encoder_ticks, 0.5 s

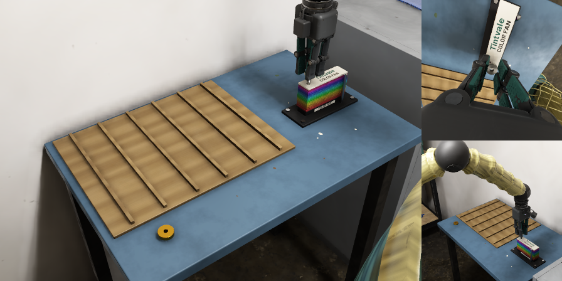R joints 145 53 -3 95 -55 -50 105, 655 -648 916, -1 0 -100, -98 21 1, 20. Torso joints 660. Base. Camera 133 187 1500, 55 -53 -64, -71 -70 -3
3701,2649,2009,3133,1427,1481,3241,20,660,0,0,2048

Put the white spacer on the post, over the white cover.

3690,2649,2010,3131,1427,1490,3241,16,660,0,0,2048
